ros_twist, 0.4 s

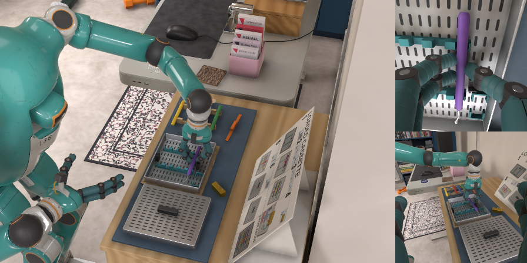R 402 -214 1046, 22 97 -7, 97 -22 -1, 126, tips 0 -75 146, 12 74 147, -12 74 147. L 534 156 776, -6 -2 -100, 100 5 -6, 6, tips 0 12 145, 12 -11 147, -12 -11 147. Base. Camera 968 -1088 2110, -24 69 -68, 95 32 0

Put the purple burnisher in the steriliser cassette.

right_twist: {linear: {x: 0.000, y: 0.000, z: 0.000}, angular: {x: 0.00, y: 0.00, z: 0.00}}
right_gripper: {position: 0.126}
right_thumb: {thumb_x: 0.000, thumb_y: 0.000, thumb_z: 0.000}
right_index: {index_x: 0.000, index_y: 0.000, index_z: 0.000}
right_middle: {middle_x: 0.000, middle_y: 0.000, middle_z: 0.000}
left_twist: {linear: {x: 0.000, y: 0.001, z: -0.004}, angular: {x: 0.00, y: 0.00, z: 0.00}}
left_gripper: {position: 0.014}
left_thumb: {thumb_x: 0.000, thumb_y: 0.027, thumb_z: 0.008}
left_index: {index_x: 0.000, index_y: -0.025, index_z: 0.006}
left_middle: {middle_x: 0.000, middle_y: -0.025, middle_z: 0.006}
cmd_vel: {linear: {x: 0.000, y: 0.000}, angular: {z: 0.000}}
